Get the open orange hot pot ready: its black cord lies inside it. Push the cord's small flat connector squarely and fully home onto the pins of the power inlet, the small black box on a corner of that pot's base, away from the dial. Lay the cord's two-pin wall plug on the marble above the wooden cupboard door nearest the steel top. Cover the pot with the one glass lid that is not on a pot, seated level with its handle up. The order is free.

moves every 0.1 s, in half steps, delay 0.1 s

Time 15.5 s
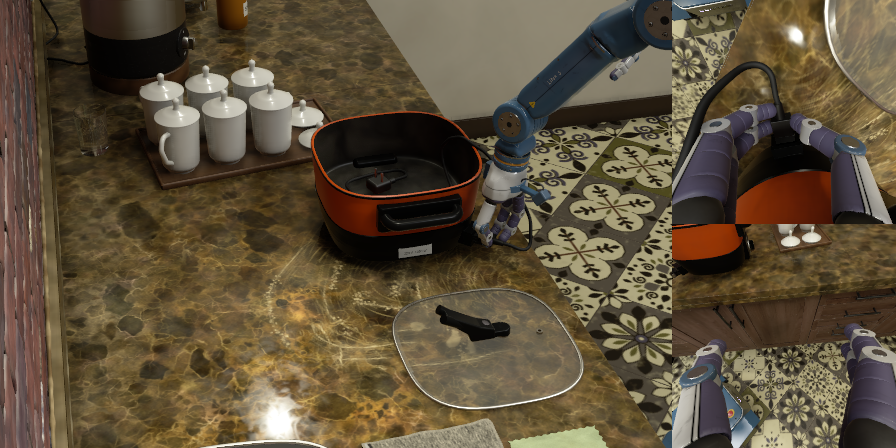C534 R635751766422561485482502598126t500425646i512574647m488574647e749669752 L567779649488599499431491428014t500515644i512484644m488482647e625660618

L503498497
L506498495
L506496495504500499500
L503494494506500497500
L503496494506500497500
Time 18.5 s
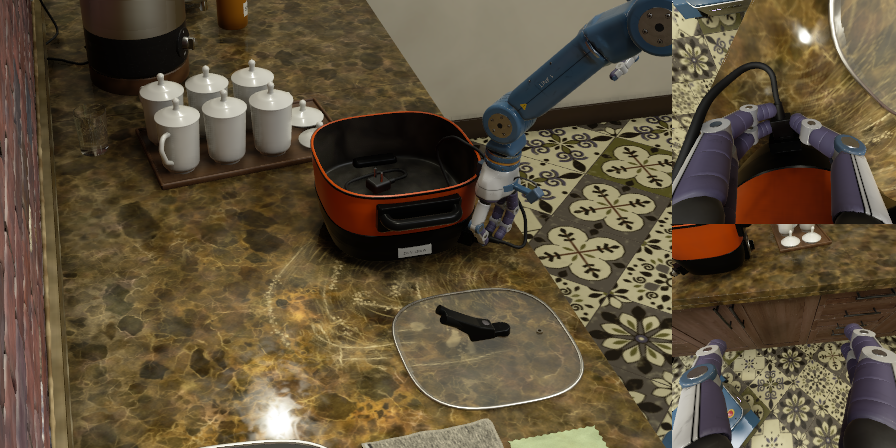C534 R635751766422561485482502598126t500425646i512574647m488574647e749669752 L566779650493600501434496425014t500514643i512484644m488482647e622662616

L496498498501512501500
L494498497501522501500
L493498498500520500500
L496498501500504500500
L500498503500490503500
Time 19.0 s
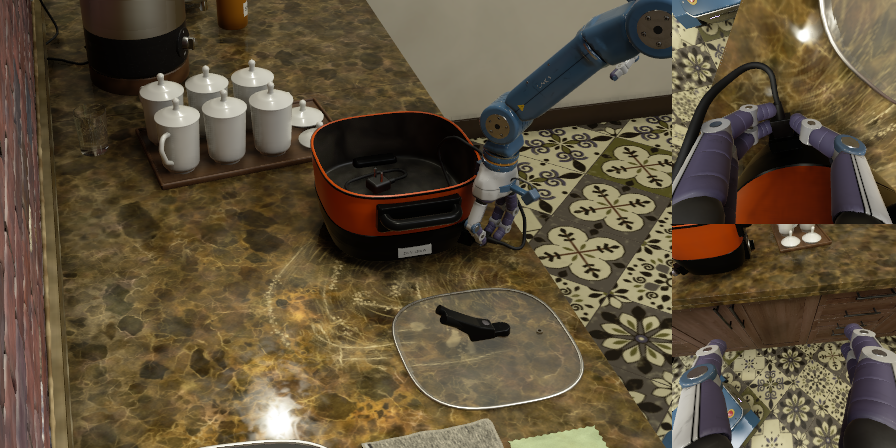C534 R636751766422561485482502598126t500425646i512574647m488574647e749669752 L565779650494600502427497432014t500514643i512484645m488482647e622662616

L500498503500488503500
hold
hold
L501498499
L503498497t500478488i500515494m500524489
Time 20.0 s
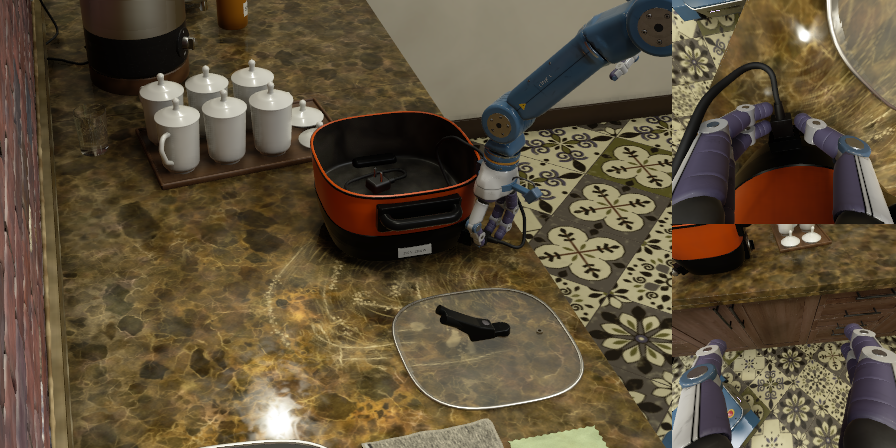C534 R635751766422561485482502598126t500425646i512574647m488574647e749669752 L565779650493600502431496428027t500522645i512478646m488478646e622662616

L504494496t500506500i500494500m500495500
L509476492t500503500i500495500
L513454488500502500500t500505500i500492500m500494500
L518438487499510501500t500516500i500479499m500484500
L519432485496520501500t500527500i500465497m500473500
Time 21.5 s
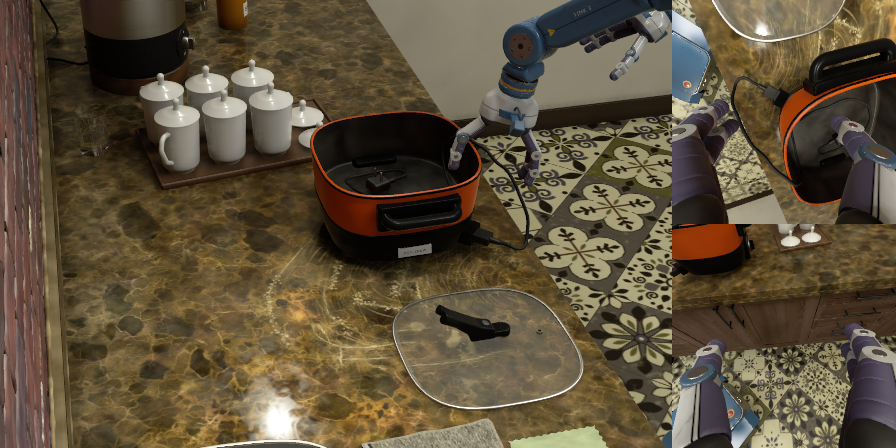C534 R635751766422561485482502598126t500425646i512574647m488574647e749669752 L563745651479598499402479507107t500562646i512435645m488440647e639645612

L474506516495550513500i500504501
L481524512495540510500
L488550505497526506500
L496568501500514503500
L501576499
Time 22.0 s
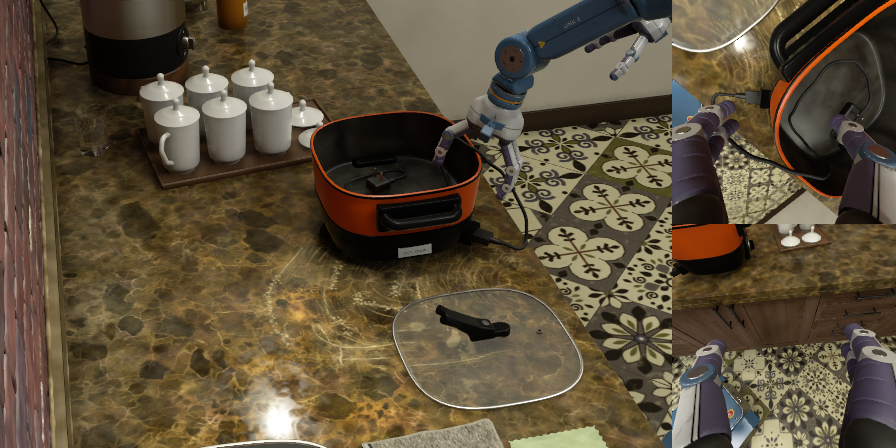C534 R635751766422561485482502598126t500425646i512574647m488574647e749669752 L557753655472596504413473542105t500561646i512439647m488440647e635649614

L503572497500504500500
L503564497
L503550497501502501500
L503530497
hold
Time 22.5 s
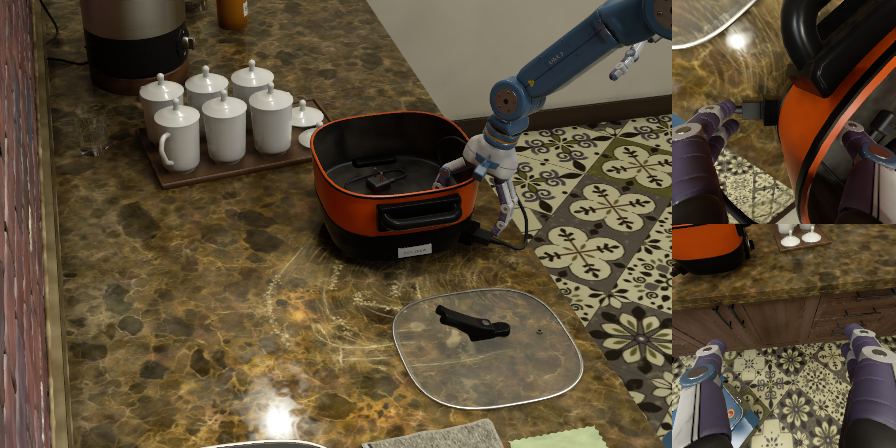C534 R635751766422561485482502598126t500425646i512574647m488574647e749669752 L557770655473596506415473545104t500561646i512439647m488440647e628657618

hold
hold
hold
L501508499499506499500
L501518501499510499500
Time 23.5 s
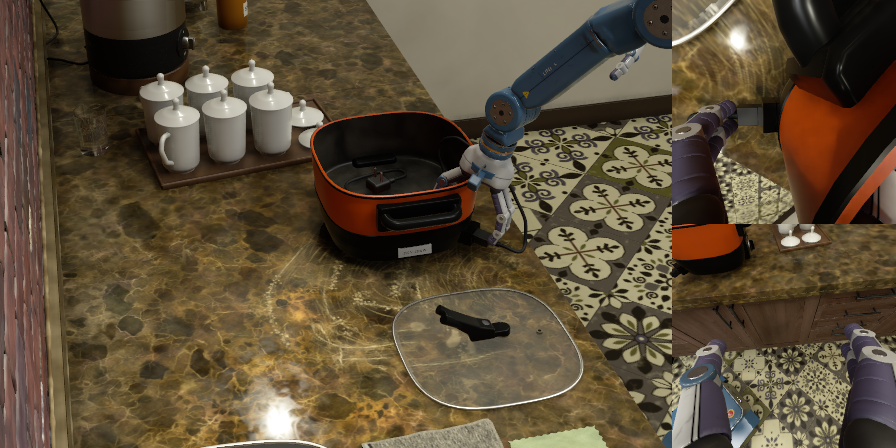C534 R636751766422561485482502598126t500425646i512574647m488574647e749669752 L556774656474596506417474549105t500561646i512439647m488439646e625660619

L493506501m500502501
L493510501m500503501
L496516501i500502500m500504501
L497520500m500505501
L496520501i500503500m500505501
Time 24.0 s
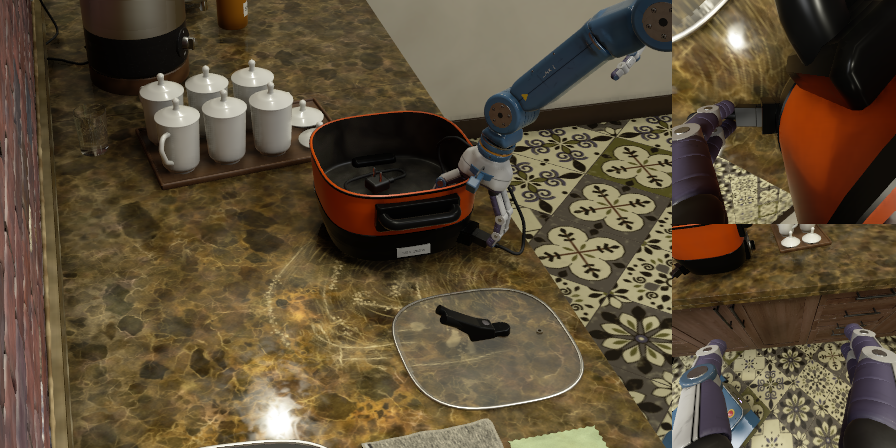C534 R636751766422561485482502598126t500425646i512574647m488574647e749669752 L555776657473596507417473549106t500561646i512438646m488438646e624662620

L497520500m500505501
Li500504501
Lm500506501
L497518497i500504501
Lt500498500m500504501
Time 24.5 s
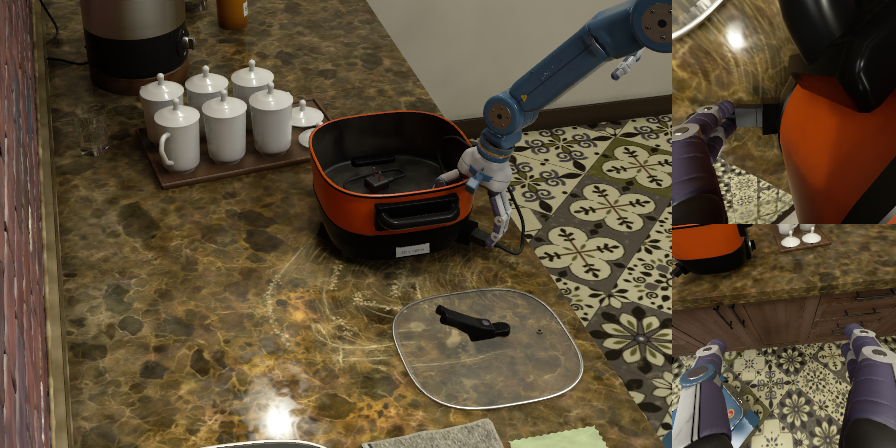C534 R636751766422561485482502598126t500425646i512574647m488574647e749669752 L555776657473596507417473548106t500562646i512439646m488439646e624662620

Lt500491501i500509501m500509501
Lt500480501i500517502m500517502
L499516496499500499500t500467500i500527502m500527502
L499516496497502497500t500463498i500530501m500530501
Lt500463498i500529500m500528500
L500520497496500496500t500462496i500529499m500529499
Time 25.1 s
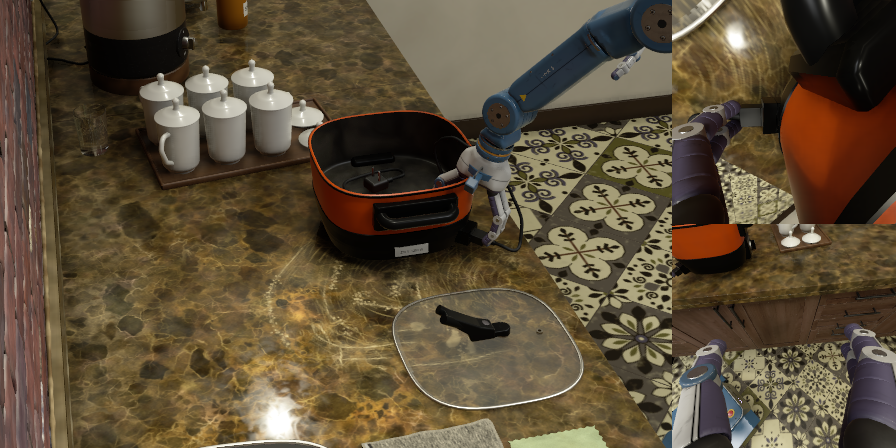C534 R636751766422561485482502598126t500425646i512574647m488574647e749669752 L555775657474596507417474549093t500556646i512446647m488446647e624662619

Lt500465494i500528497m500528497
L497524497t500508499i500491499m500492499
L497524497t500510499i500489498m500490499
Lt500513499i500487498m500488499
Lt500511499i500492498m500490498
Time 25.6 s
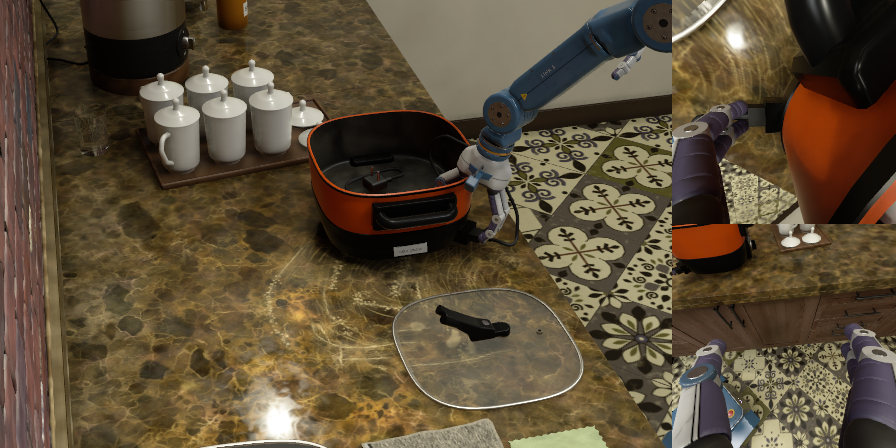C534 R636751766422561485482502598126t500425646i512574647m488574647e749669752 L555775657474596507417474549083t500550646i512450647m488450647e624662619

Lt500507499i500495499m500493498
hold
Lt500502500i500498500
L503516494497500500500t500494501i500502501m500502501
L502516496500500503500t500483501i500510501m500511502
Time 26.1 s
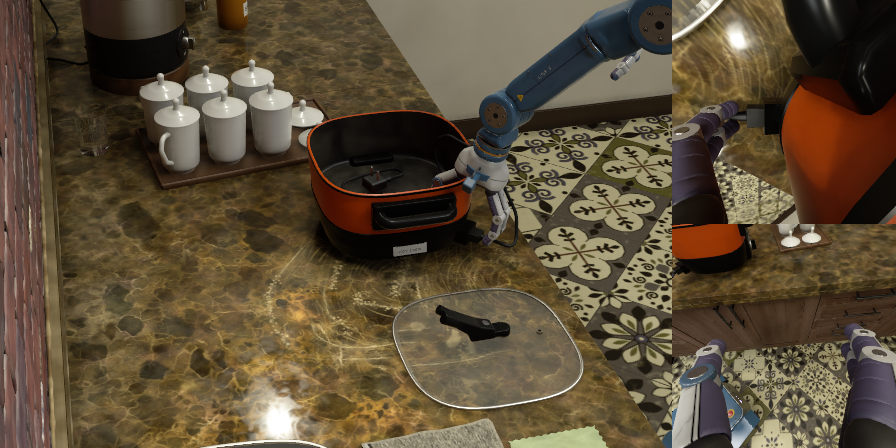C534 R636751766422561485482502598126t500425646i512574647m488574647e749669752 L555776657475597507416475549101t500561644i512443646m488441645e623663620

L503516494501500504500t500473500i500519501m500520502
L503518494503500506500t500461496i500528499m500529500
L505518493t500455492i500531497m500532497
L505518493499502501500m500531497
Lt500461491i500531496m500532496
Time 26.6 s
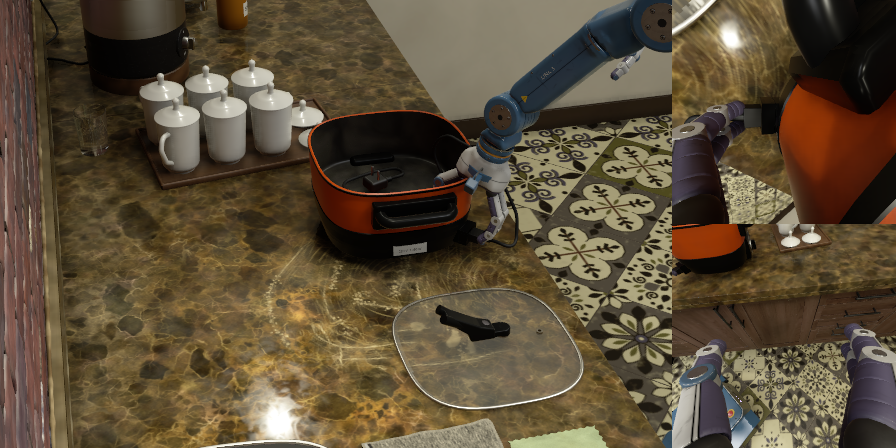C534 R636751766422561485482502598126t500425646i512574647m488574647e749669752 L554775657471595509417470548081t500548645i512450647m488449647e624662619

Lt500465491i500532495m500533495
Lt500512501i500501499m500502499
Lt500516502m500502499
Lt500519502m500503499
Lt500516501
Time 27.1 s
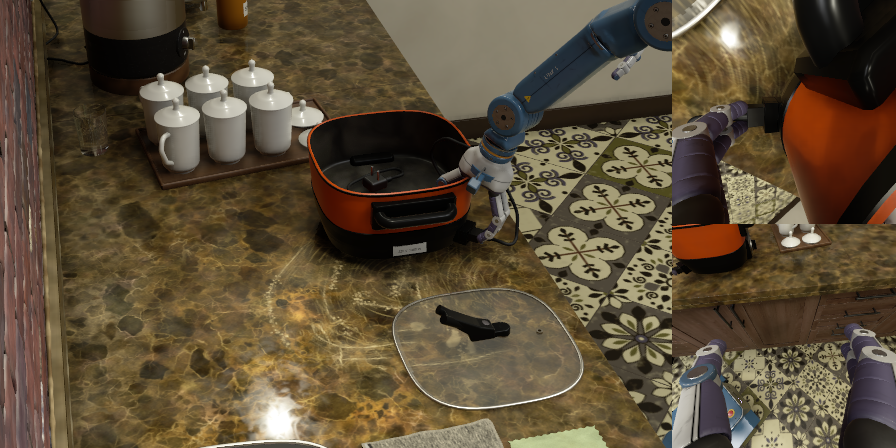C534 R636751766422561485482502598126t500425646i512574647m488574647e749669752 L555775657470595510418469548071t500540644i512452647m488451647e624661619

Lm500505500
L500518494499500501500i500503500m500506500
Lt500506500i500499501m500502501
L502510496t500510500i500493501m500496501
L504500496t500505500i500496501m500499501
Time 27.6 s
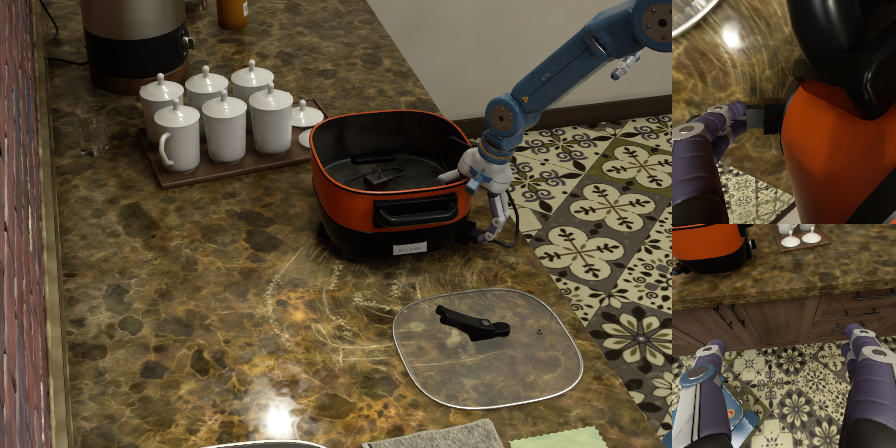C534 R636751766422561485482502598126t500425646i512574647m488574647e749669752 L555776657471595509417471548088t500556645i512451646m488450646e624662619

L509480495t500506499i500490500m500494500
L512456495t500494500i500499500m500499500
L512432495501494504500t500481500i500510500m500499500
L512416495503486503500t500482501i500511500m500499500
L506408495507476502500t500487500i500511500m500499500
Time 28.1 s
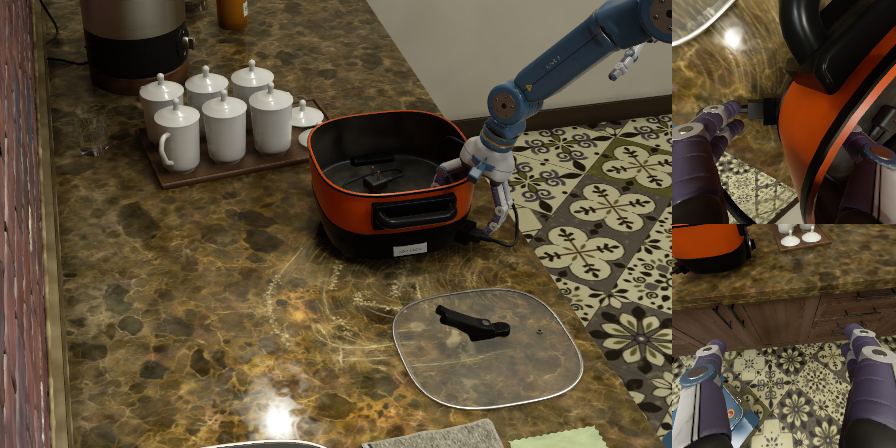C534 R635751766422561485482502598126t500425646i512574647m488574647e749669752 L556766656471595509416470545087t500552646i512450647m488447647e630654616

L503408497510470502500t500495500i500511500
L500406500511464503500i500504500
L500406500513462502500t500497500i500505500
L493422510515456502500t500495500i500504500
L479446522521448502500t500493500
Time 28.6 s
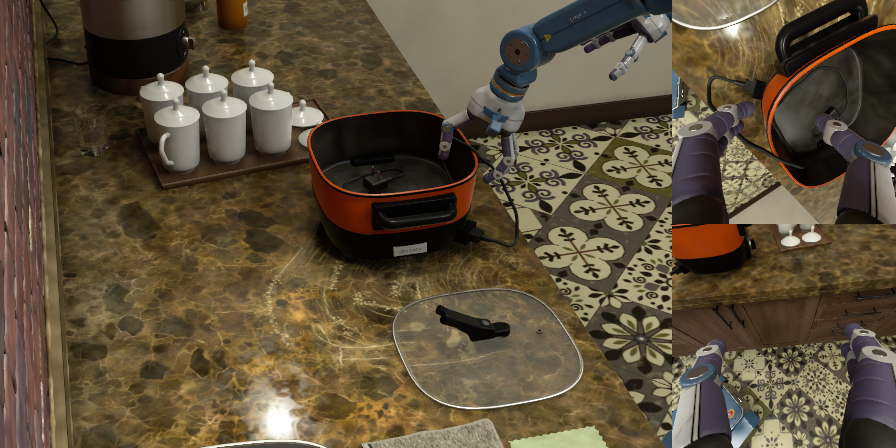C534 R635751766422561485482502598126t500425646i512574647m488574647e749669752 L556743657467594508408466519073t500544646i512460647m488446647e639646612

L466476534527440503500t500496499i500507499m500508500
L457496542530434503500t500499500i500501500m500501500
L454506548531432504500t500499500m500511500
L456506546531432504500i500498500m500511500
L458504546531432504500
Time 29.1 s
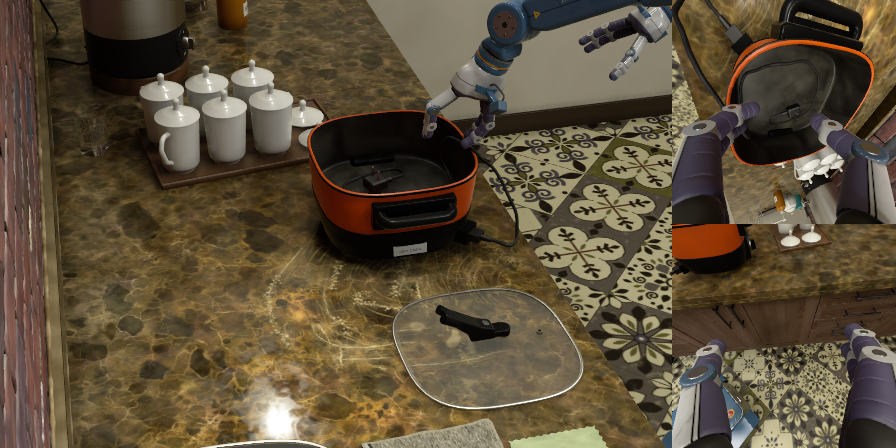C534 R635751766422561485482502598126t500425646i512574647m488574647e749669752 L544737668459591510418467454063t500538646i512465647m488452647e635652620

R521494500 L458504543531434504500t500497500i500502500m500501500
L458508543529436506500t500482496i500513498m500509499
L459514538529440506500t500500499i500499500m500505500
L459528529527448505500t500503500i500497500
L461546520522456504500m500501500
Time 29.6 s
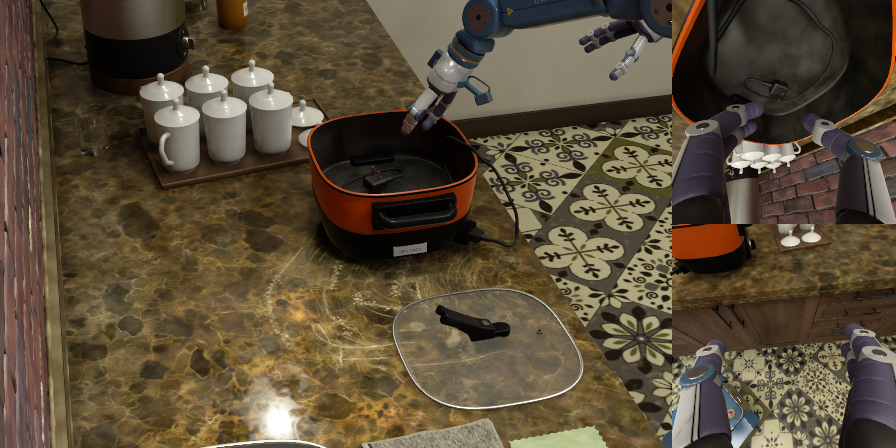C534 R635751766422561485482502598126t500425646i512574647m488574647e749669752 L533739679451587507456482412044t500528644i512471646m488463646e629662628

L467564508518464502500
L473574497514474501500
L479570492510480502500
L486556491507484502500
L500540489
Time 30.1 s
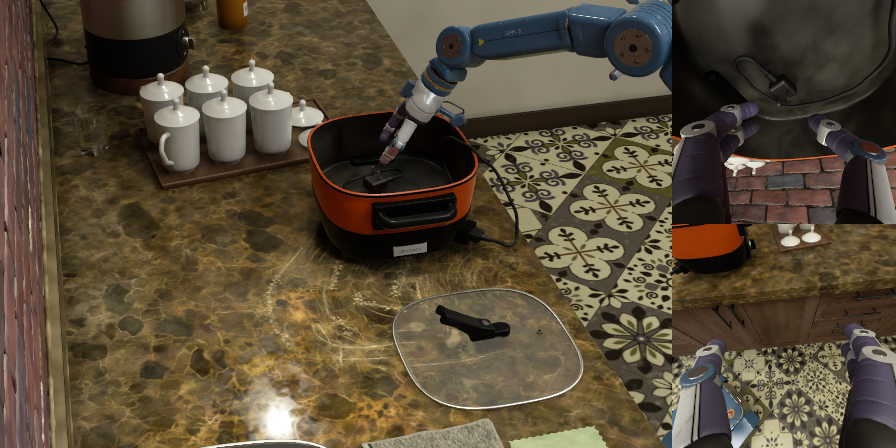C534 R635751766422561485482502598126t500425646i512574647m488574647e749669752 L522755682449586504485496401055t500536645i512464647m488464647e620679632

L513524488500498497500
hold
hold
L518536481497500497500
L514554479499502499500
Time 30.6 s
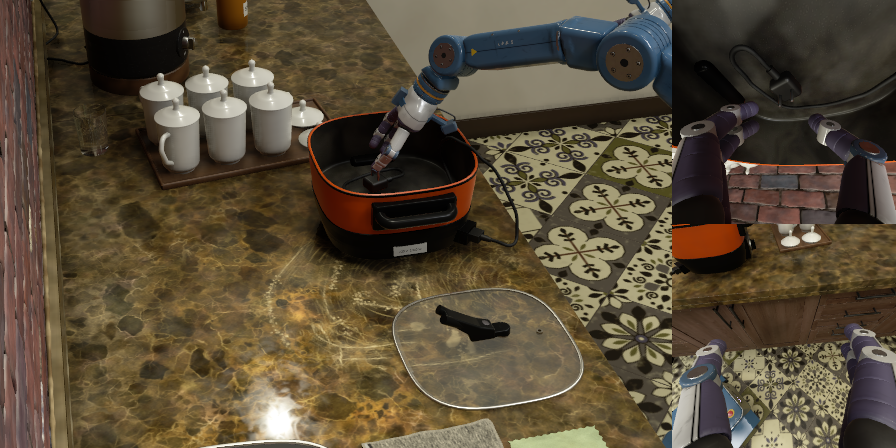C534 R635751766422561485482502598126t500425646i512574647m488574647e749669752 L519758683447585505489499401055t500536645i512464647m488464647e618685633

L512564478499504499500
L514562479
L518556481
L522550483
L523536481
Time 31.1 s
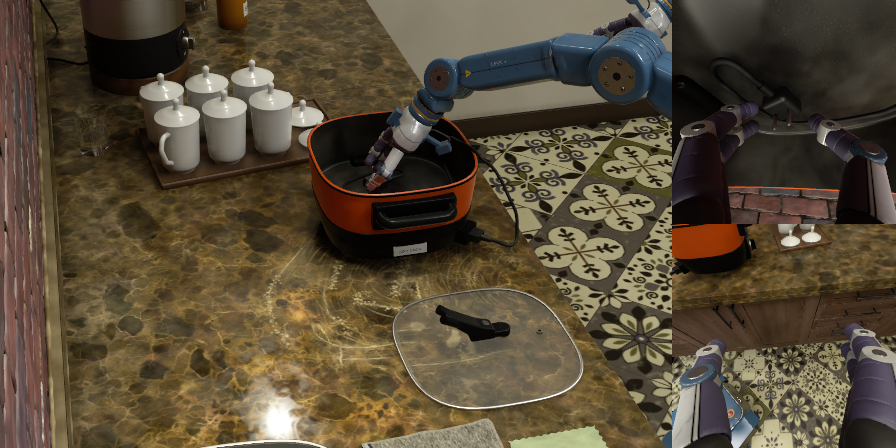C534 R635751766422561485482502598126t500425646i512574647m488574647e749669752 L517768682446584507487500401055t500536645i512464647m488464647e616690633

hold
hold
L526524481t500494500i500506500m500506500
Lt500488500i500512500m500512500
Li500512500m500512500
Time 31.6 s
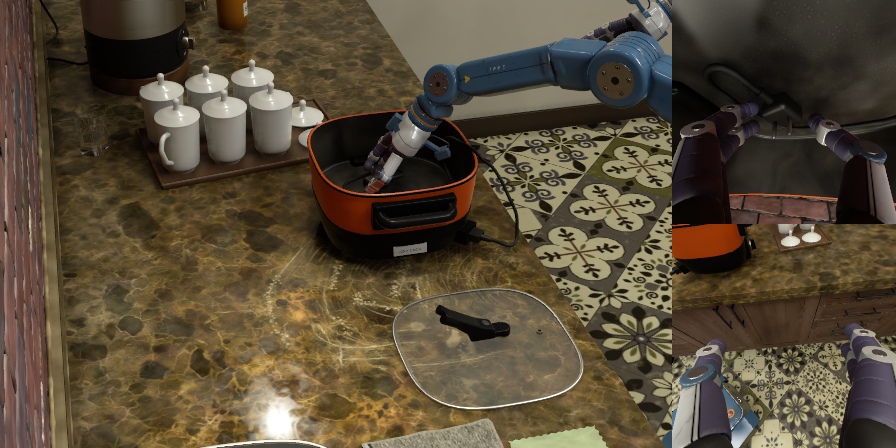C534 R635751766422561485482502598126t500425646i512574647m488574647e749669752 L517769682446584508487500401051t500534645i512465647m488466647e615691633

Lt500488500i500512500m500512500
Lt500499500i500502500m500501500
Lt500486495i500513496m500508497
Lt500472488i500524492m500517493
Lt500463481i500533488m500525489
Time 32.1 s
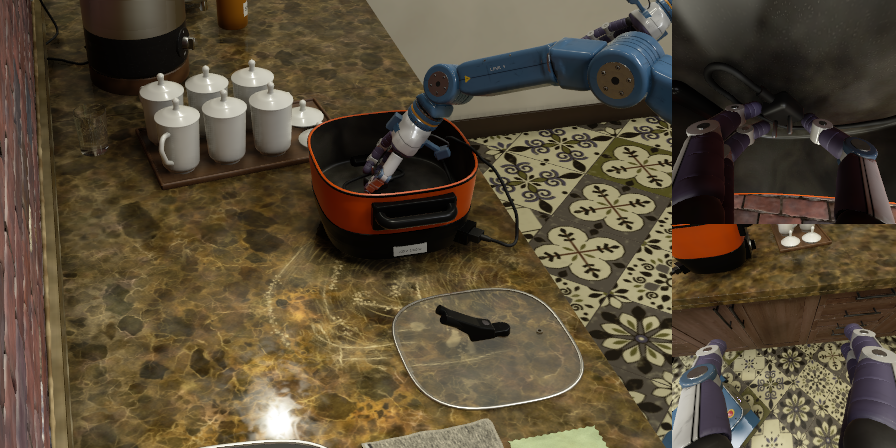C534 R635751766422561485482502598126t500425646i512574647m488574647e749669752 L517769682446584508487501401035t500526645i512469647m488479645e615691633

Lt500469484i500529490m500523491
Lt500482491i500519493m500517494
Lt500492499i500510498m500511497
Lt500520512i500488507m500487507
hold
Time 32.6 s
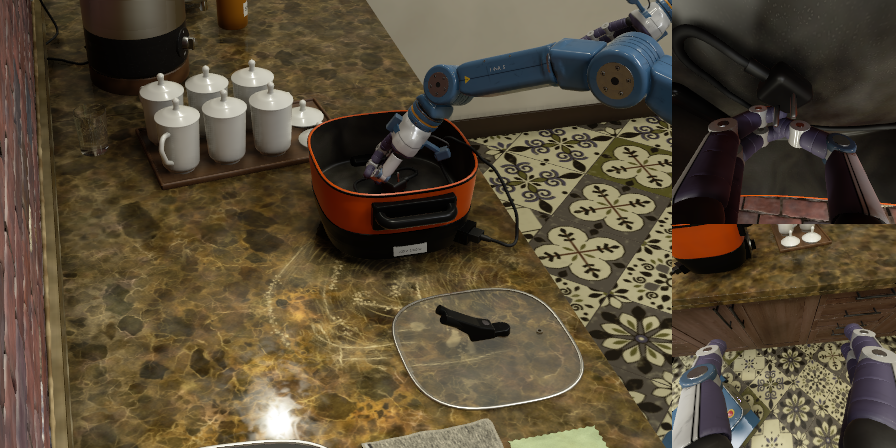C534 R635751766422561485482502598126t500425646i512574647m488574647e749669752 L517770682446584507487500401000t500499637i512494642m488495642e615691633

Lt500518508
hold
R518494499 L526520481t500503501
L526516481496502496500t500507500i500491501m500493500
L528502480496512493500t500517500i500482500m500484500
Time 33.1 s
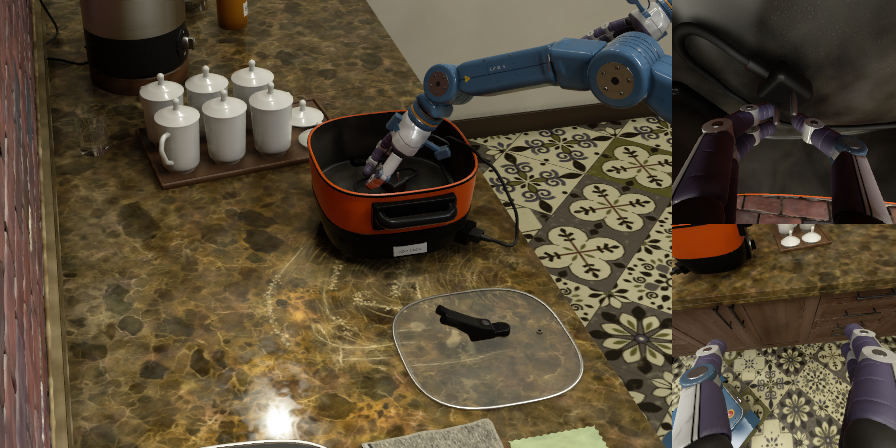C534 R635751766422561485482502598126t500425646i512574647m488574647e749669752 L517769682446584508487500401017t500518645i512483646m488483646e615691633

L528488480495524491500t500516500i500484500
L532482479495534488500
L539490478493542487500i500496500m500495500
L543500479493544487500
L545512481492546486500
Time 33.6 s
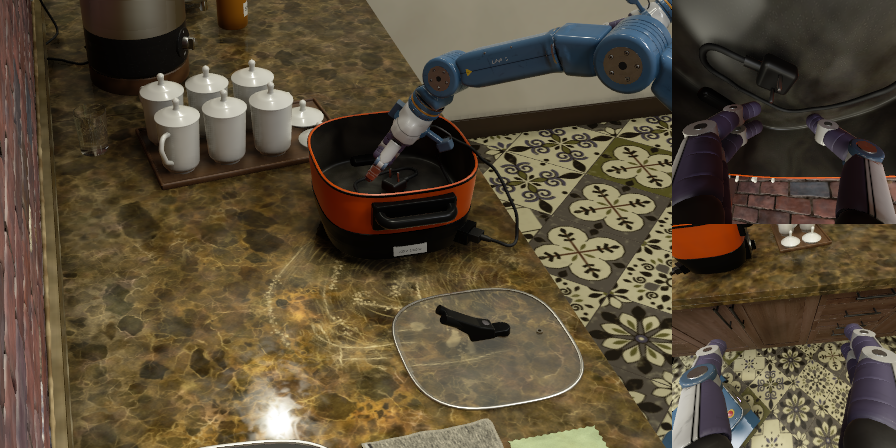C534 R635751766422561485482502598126t500425646i512574647m488574647e749669752 L520762681454586520459499409049t500534645i512467646m488468647e616682628

L543514482493546487500
L542514483493542487500
L539512486495536488500
L533512486495526491500
L526512490497514494500
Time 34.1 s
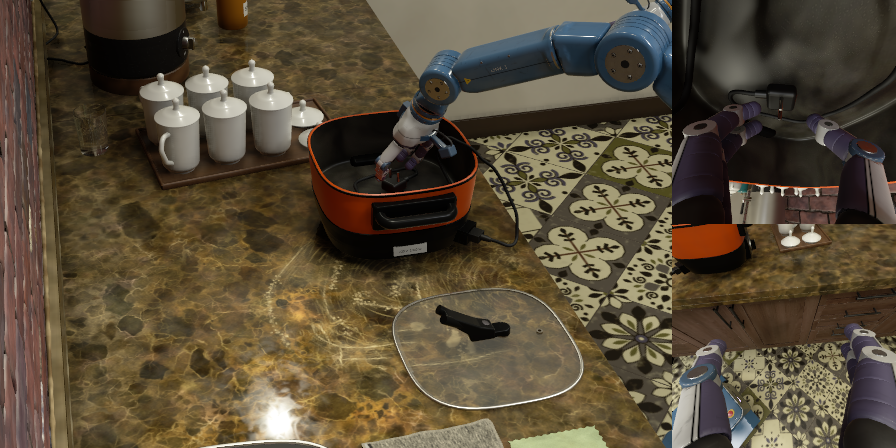C534 R635751766422561485482502598126t500425646i512574647m488574647e749669752 L526762680470590530429501429050t500534645i512467647m488468647e614679623

L519512491
hold
hold
hold
L514510492497500497500
L514526492497498497500
